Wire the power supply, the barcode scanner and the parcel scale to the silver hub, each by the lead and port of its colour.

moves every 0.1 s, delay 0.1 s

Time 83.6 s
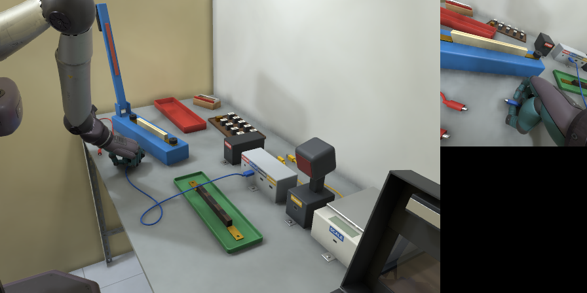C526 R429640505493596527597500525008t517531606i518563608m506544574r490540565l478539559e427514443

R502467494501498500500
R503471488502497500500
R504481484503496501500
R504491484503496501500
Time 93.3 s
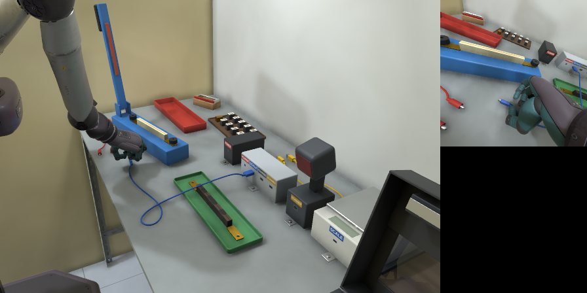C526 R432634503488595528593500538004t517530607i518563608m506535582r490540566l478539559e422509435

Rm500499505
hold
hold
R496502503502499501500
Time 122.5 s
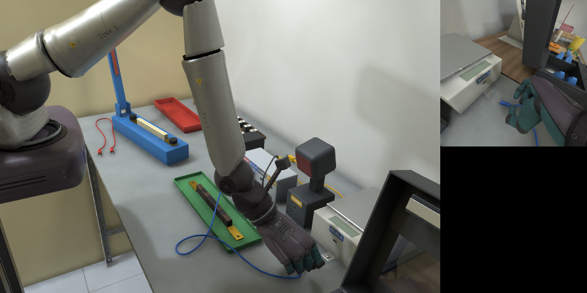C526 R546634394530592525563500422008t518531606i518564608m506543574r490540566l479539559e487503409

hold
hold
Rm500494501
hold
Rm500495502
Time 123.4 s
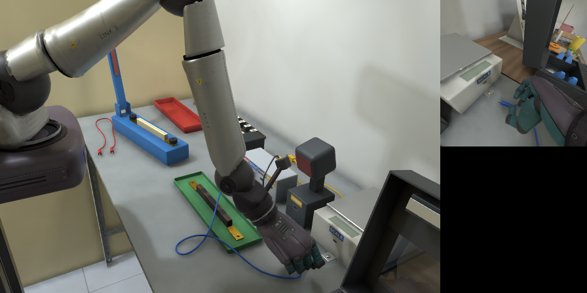C526 R546634394530592525563500422003t518531606i518564608m506535581r490540566l478539560e487504409

Rm500498505
Rm500499505
hold
hold
R501503502500498500500
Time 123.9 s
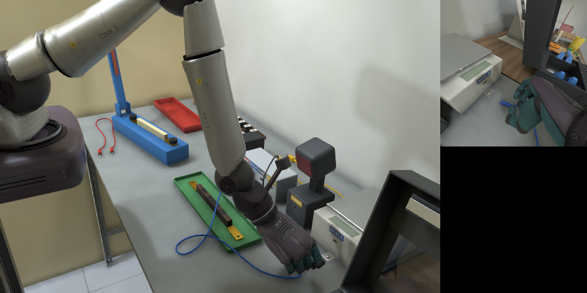C526 R546634394530592525563500422003t518531606i518564608m506533587r490540566l478539560e487504409

R504505507500496500500
R506507510500494500500
R506508511500494499500
R504511507
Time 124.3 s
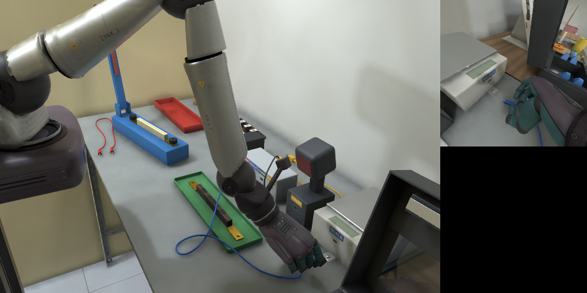C526 R547636398529592526567500426003t518531606i518564608m506533587r490540566l478539560e487505409

R502513503
R500511500
hold
R500502497
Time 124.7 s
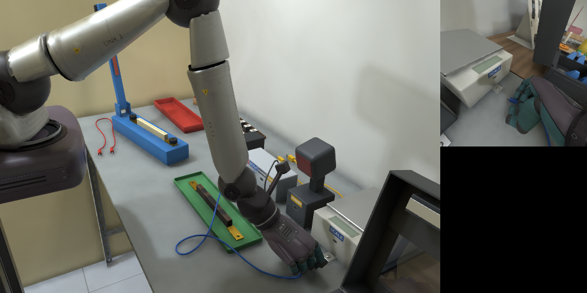C526 R548639399529592526568499427002t518531606i518563607m506533587r490540566l478539560e489508409

R501502496
R502502495
R502503495
R502503495
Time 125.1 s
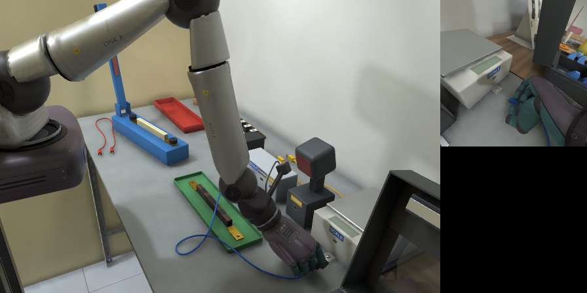C526 R549639398529592526568499427002t518531606i518563607m506533587r490540566l478539560e489508408

R502504495
R502504495
R501504496i500500501
R501504496m499500500
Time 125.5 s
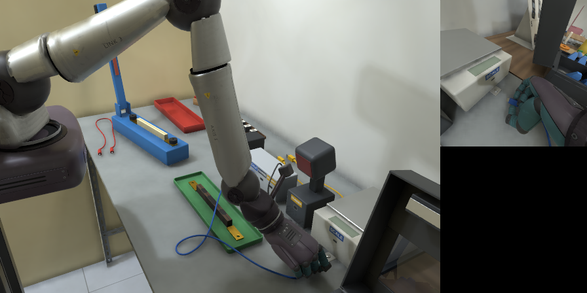C526 R550640397529592526568500427002t518531606i518564608m506533587r490540566l478539560e489509407

R502504496m499499500
R502504496m499499501
R502504496
R501504497m500500502
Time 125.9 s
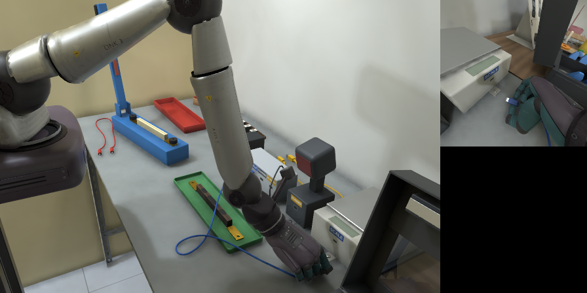C526 R550641396529592526568500427002t518531606i518563608m505532586r490540566l478539560e490510407

R501504497m500501502
Rm501502502
Rm501503502
Rm501504502
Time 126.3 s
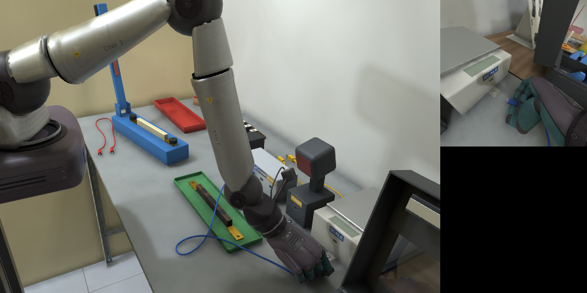C526 R551641396529592526568500427002t518531606i518563608m506533586r490540566l478539560e490511406

Rm501504503
Rm500503504
hold
R499503498t500504500i501495500m499504496
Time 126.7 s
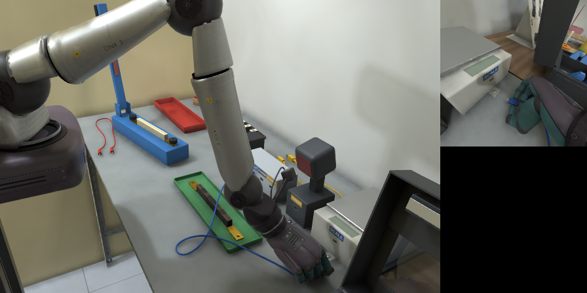C526 R551641396529592526568499427003t518531606i518563608m507534586r490540566l478539560e490511407

Rt500505500m499509488
R499504498i500499500
Rt499501500
Rt500505496i501491495m500501498r500500499l501500499
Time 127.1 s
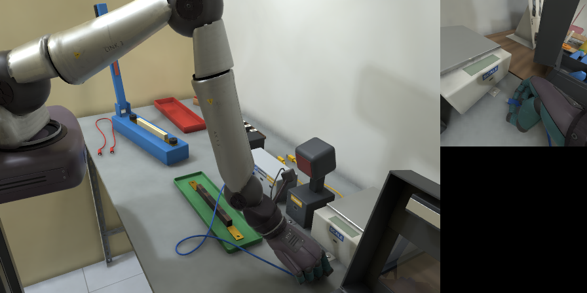C526 R551642396529592526568500427002t518535606i518561608m506543574r490540566l478539560e490511406

Rt502514491i504482490m500500497r500500497l501500497
Rt503522485i505476484
R499500499m500500497r500500497l501500497
R499498499t503523484i506477483m500500497r500500497l501501497
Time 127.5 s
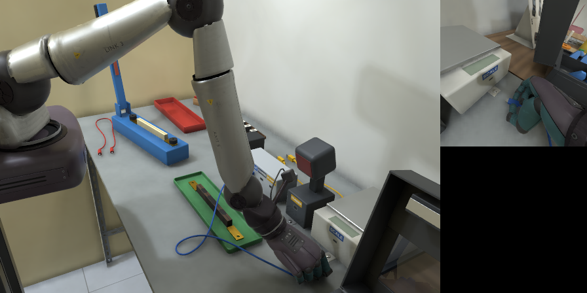C526 R551642395529592526568499427001t518535606i518559608m506543571r490540563l479539557e490511406

R500494499m500500497
R500490498m500500497r500500497l500500498
R499484498t502523484m500500497r500501497l500500498
R499479498
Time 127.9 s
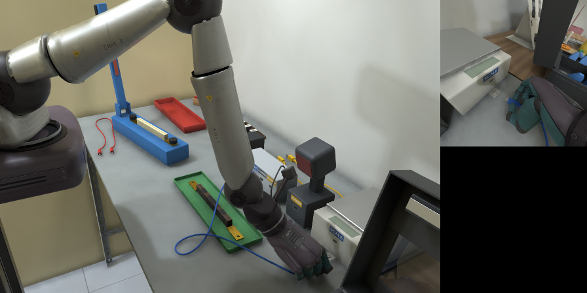C526 R551638396529592526568500427001t519535606i518559608m506543567r490540559l479540553e489509406

R500476498m500500497r500501498l500501498
R500478498
R499483498
R499488498m500501498r500501499l500501499
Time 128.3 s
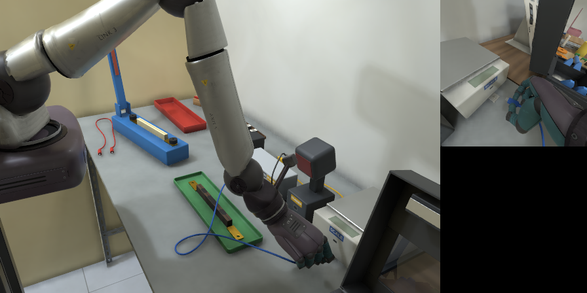C526 R551631396529592526568499427001t519535606i518559608m506543564r490541557l478540552e486502407

R499493498
hold
Rt501523483m500501499r499501499
hold
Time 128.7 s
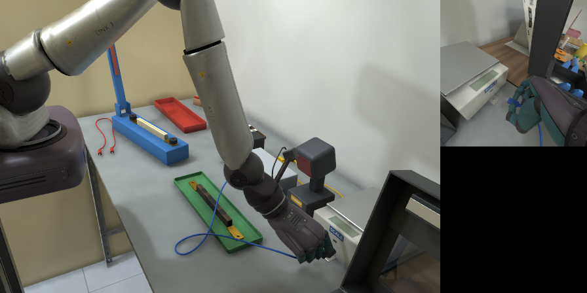C526 R551630396529592526568500427002t519535606i518559608m506545562r490542556l478541551e485501407

hold
R502503500500502500500
R506504503499505499500
R511507508498510497500
R515509512497513496500
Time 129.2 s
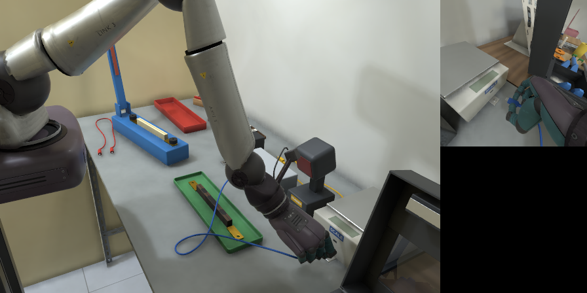C526 R553631397532592523563498423002t519535606i518559608m506545562r490542556l478541551e486503413

R515508511497513496500
R512506509498511497500
R507503504
hold
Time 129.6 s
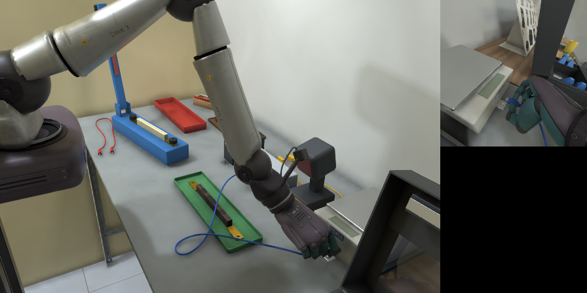C526 R557632400537591518554494416002t519535606i518559608m506545562r490542556l478541551e487509428

R500502498499501499500
hold
hold
hold
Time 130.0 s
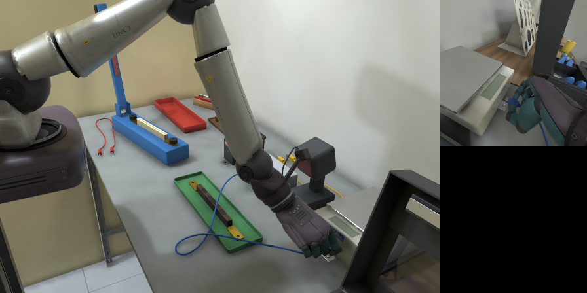C526 R558633401538591516553493416002t519535606i518559608m506545562r490542556l478541551e486510430

hold
hold
R498501497
hold
R497501497
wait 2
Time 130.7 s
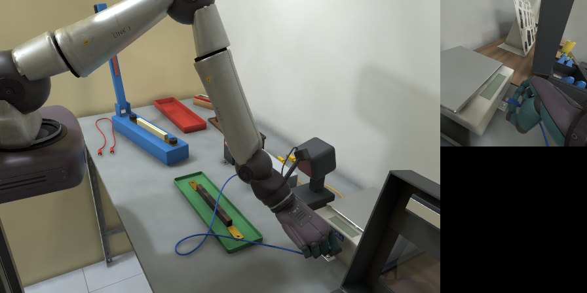C526 R557633400538591516553493416002t519535606i518559608m506545562r490542556l478541551e487509430

hold
R501501498502500501500
R503500499504500502500
R504500499504500502500
R504500500
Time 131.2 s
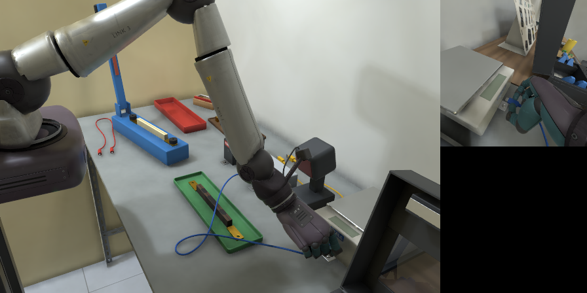C526 R558633401537591519553496416002t519535606i518559608m506545562r490542556l478541551e487509428

R503501501
R503501500
R503502500
R502502500
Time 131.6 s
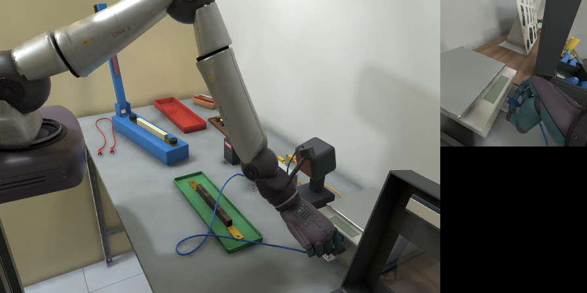C526 R560633401536591520554497416002t519535606i518559608m506545562r490542556l478541551e487509429

R502501500
R501501499
R502501498
R502501498
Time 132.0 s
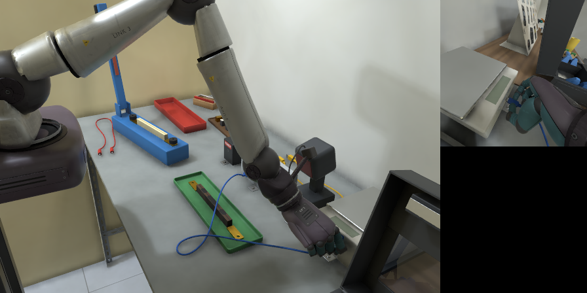C526 R561633402536591520554497416002t519535606i518559608m506545562r490542556l478541551e487510429

R501501499
R501501500
R501501501t500523483i505476482r500501500l500501500
R502501501
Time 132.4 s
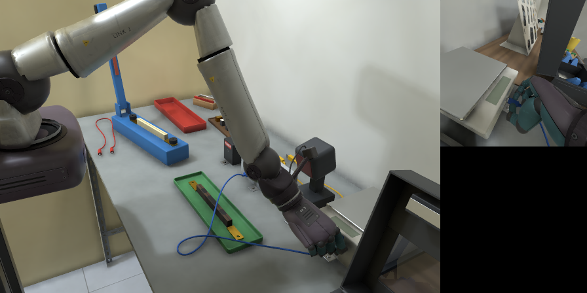C526 R561633402536591520553497415002t518536606i518559609m506545562r490543556l478542551e487510430

R503501501
R502501501
hold
hold
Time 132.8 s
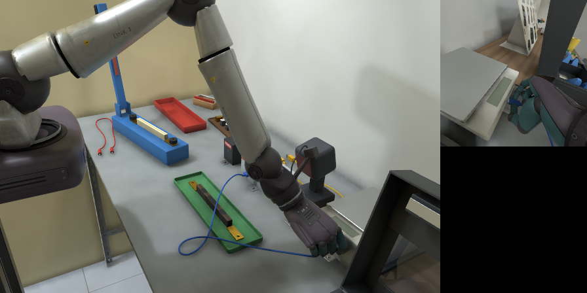C526 R562633402536591520553497415001t515536606i519559609m506545562r490543556l478542551e487511431

R499501500
R498501499
Rt505522485i505475481
hold
hold
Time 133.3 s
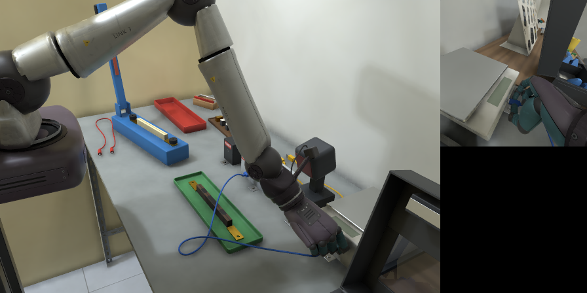C526 R562633402536591520553497415001t515536606i519559609m506545562r490543556l478542551e487510430

hold
hold
R497501500
R496501501
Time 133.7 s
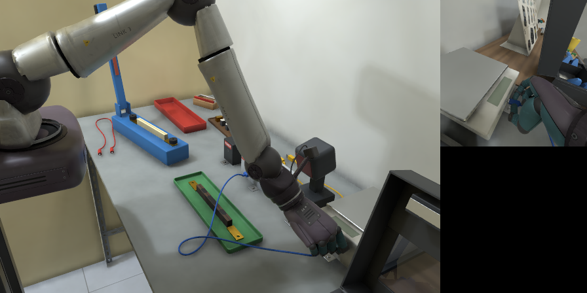C526 R561633402536591520553497415001t515536606i518559609m506545562r490543556l478542551e487510430

R497501502
R499501502
R501501502
R502501502
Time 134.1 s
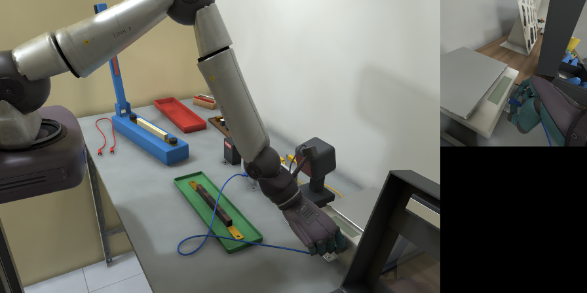C526 R561633402536591520553497415001t516536606i518559609m506545562r490543556l478542551e487510431

R502501503
R502501504
R502501504
R503500503
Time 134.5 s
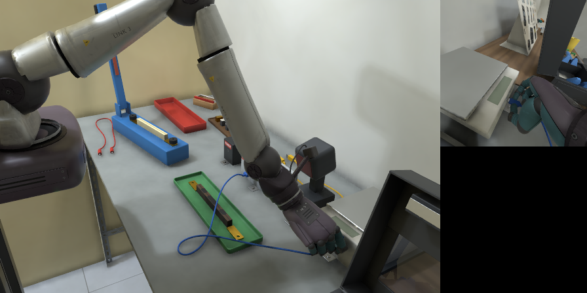C526 R561633403536591519553497415001t516536606i518559609m506545562r490543556l478542551e486511432

hold
R502500503
R501501502
R500501501
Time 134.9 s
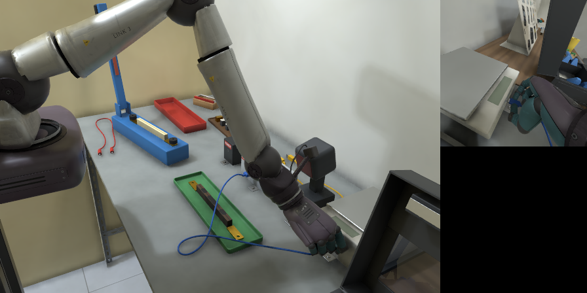C526 R561633403536591519553497415001t515536606i518559609m506545562r490543556l478542551e486511432

R499501501
hold
hold
hold
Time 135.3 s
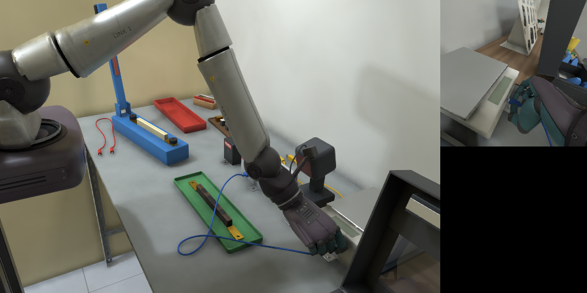C526 R561633403536591520553497415001t516536606i518559609m506545562r490543556l478542551e487510431

hold
R499501499501503501500
R498501497503506502500
R499501498t505522484
hold
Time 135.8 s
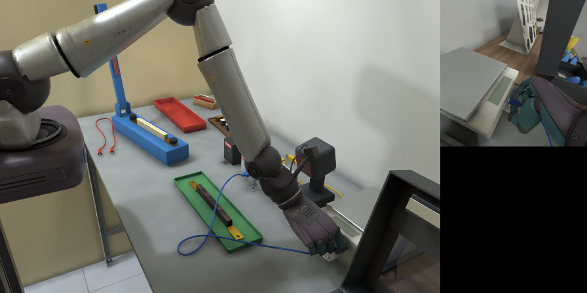C526 R561633403536591520550499413001t516536606i518559609m506545562r490543556l478542551e486511434

R501501498
R501500499
R502501499
R503501500
